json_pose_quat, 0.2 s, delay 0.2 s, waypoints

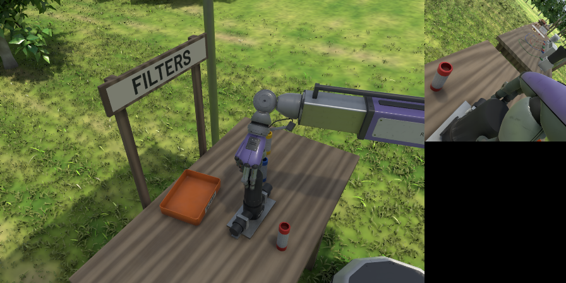R 646 222 1029, 0 0 -100, 1 100 0, 56, tips 15 12 122, 23 84 123, 5 84 123, -7 28 65, -17 31 57. Base. Camera 444 841 1688, 38 -69 -62, -89 -44 -5
{"arm": {"position": [0.646, 0.222, 1.029], "rotation": [0.001, 0.005, 1.000, -0.001], "gripper": 0.056, "thumb": [0.015, 0.012, 0.122], "index": [0.023, 0.084, 0.123], "middle": [0.005, 0.084, 0.123], "ring": [-0.007, 0.028, 0.065], "little": [-0.017, 0.031, 0.057]}, "base": [0.000, 0.000, 0.000]}

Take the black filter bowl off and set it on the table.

{"arm": {"rotation": [0.000, 0.458, 0.889, -0.002], "gripper": 0.058, "thumb": [0.015, 0.011, 0.122], "ring": [-0.008, 0.029, 0.070], "little": [-0.017, 0.031, 0.063]}}
